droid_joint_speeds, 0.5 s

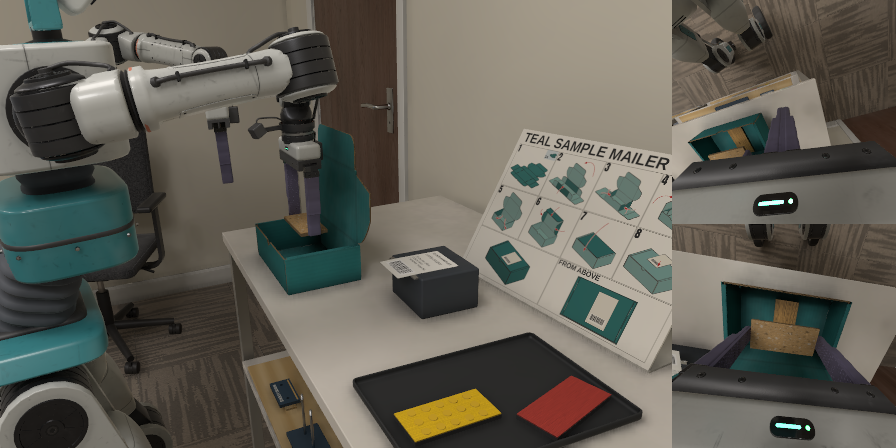R joints 98 14 -105 86 99 -78 80, 471 -24 103, 0 1 -100, 16 99 1, 119. L joints 116 52 -114 118 104 -77 41, 396 206 161, 0 -7 -100, 34 94 -6, 0. Torso joints 359. Base. Camera -4 -996 462, 47 82 -33, 86 -51 -5

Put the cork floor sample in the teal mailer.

[-0.15, -0.04, -0.13, -0.03, -0.12, 0.18, 0.02, 0.15, 0.00, 0.00, 0.00, 0.00, 0.00, 0.00, 0.00, 1.00, 0.001, 0.000, 0.000, 0.000]
